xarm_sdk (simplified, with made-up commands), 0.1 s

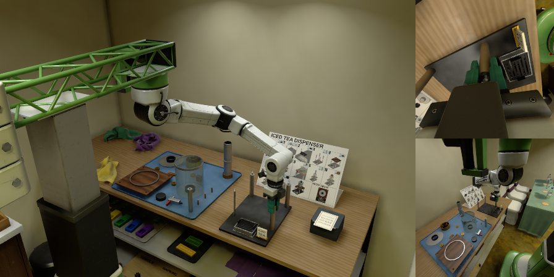R 570 -432 125, 0 0 -100, -96 26 0, 21. Base. Camera -685 -869 1073, 77 47 -42, 51 -86 -2
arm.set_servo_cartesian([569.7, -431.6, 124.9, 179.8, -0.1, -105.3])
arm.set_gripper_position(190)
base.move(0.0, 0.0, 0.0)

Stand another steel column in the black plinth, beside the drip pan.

arm.set_servo_cartesian([570.0, -431.7, 124.7, 179.9, -0.1, -105.3])
arm.set_gripper_position(325)
